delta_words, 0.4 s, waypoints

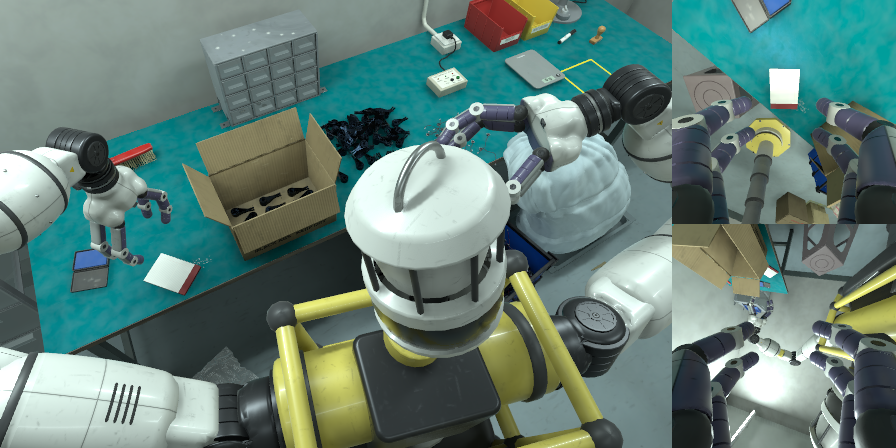R 252 694 576, -89 43 -17, 29 23 -93, 95, tips 29 -60 234, 29 60 235, -29 60 235, -29 -60 235. L -535 1000 605, 1 100 0, 33 0 94, 106, tips 29 66 235, 29 -66 235, -29 -66 235, -29 66 235. Camera 1252, -1 84 54, 100 1 0

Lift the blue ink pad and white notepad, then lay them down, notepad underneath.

R left 11 down 7 away 1 tipaway 0 open 1t500501501i500501500m500501500r500500500 L left 4 away 1 tipaway 0 open 16t500510500i500490500m500491500r500510500
